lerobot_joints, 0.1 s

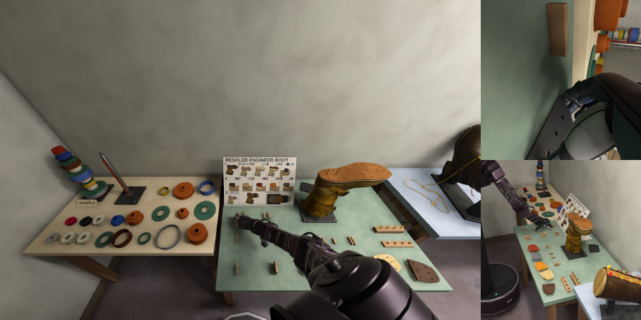R joints 16 29 -42 43 3 15 -25, 498 -280 15, 65 -37 -67, 49 87 0, 76, tips 12 -8 104, 18 82 105, 4 78 106, -10 76 102, -23 77 90. Torso joints 770. Base. Camera 124 -45 820, 66 -38 -65, -50 -87 0
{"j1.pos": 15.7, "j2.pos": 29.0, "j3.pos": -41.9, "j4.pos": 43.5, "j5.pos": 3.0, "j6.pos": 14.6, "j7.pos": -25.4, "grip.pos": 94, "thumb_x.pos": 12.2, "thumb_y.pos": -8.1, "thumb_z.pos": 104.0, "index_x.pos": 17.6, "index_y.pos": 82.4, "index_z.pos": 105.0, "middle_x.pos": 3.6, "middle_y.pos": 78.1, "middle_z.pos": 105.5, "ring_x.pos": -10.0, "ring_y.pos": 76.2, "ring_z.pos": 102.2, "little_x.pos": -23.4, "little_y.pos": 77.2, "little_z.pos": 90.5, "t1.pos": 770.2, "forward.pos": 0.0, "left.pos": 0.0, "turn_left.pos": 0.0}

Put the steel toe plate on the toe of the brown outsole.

{"j1.pos": 14.2, "j2.pos": 31.2, "j3.pos": -41.5, "j4.pos": 49.5, "j5.pos": 3.3, "j6.pos": 11.1, "j7.pos": -24.9, "grip.pos": 75, "thumb_x.pos": 14.2, "thumb_y.pos": 6.9, "thumb_z.pos": 107.0, "index_x.pos": 17.6, "index_y.pos": 67.4, "index_z.pos": 106.0, "middle_x.pos": 3.6, "middle_y.pos": 74.1, "middle_z.pos": 105.5, "ring_x.pos": -10.0, "ring_y.pos": 73.2, "ring_z.pos": 102.2, "little_x.pos": -23.4, "little_y.pos": 74.2, "little_z.pos": 91.5, "t1.pos": 770.3, "forward.pos": 0.0, "left.pos": 0.0, "turn_left.pos": 0.0}
